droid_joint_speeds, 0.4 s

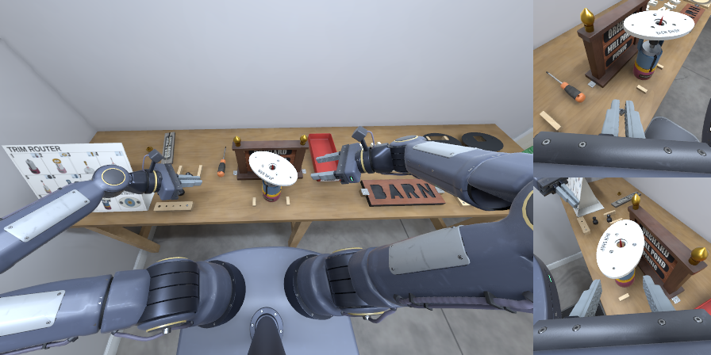R joints 89 -10 63 124 49 64 61, 367 -184 280, 33 71 -62, 90 -43 0, 60. L joints 100 39 96 126 -18 38 118, 380 215 219, 39 -66 -64, -86 -51 0, 8. Torso joints 587. Base. Head -3 56. Camera 42 -3 728, 55 -3 -83, -6 -100 0

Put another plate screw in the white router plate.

[0.00, -0.01, 0.00, 0.00, 0.00, 0.01, 0.00, 0.46, -0.48, -0.36, 0.21, -0.07, 0.25, -0.05, 0.37, 1.00, -0.002, 0.000, 0.000, 0.000, 0.00, 0.00]
